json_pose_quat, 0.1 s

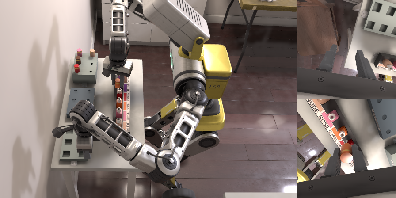R 331 33 177, 0 -1 -100, 96 -27 1, 23. L 421 378 206, 0 0 -100, 0 -100 0, 40. Base. Camera 301 938 1153, -8 -64 -76, -100 3 8
{"right": {"position": [0.331, 0.033, 0.177], "rotation": [0.004, 0.796, 0.605, -0.001], "gripper": 0.023}, "left": {"position": [0.421, 0.378, 0.206], "rotation": [0.001, 1.000, 0.002, 0.000], "gripper": 0.040}, "base": [0.000, 0.000, 0.000]}

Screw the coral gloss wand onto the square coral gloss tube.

{"right": {"position": [0.324, 0.045, 0.170], "rotation": [0.000, 0.787, 0.616, 0.002], "gripper": 0.018}, "left": {"position": [0.421, 0.378, 0.207], "rotation": [0.002, 1.000, 0.003, 0.000]}}
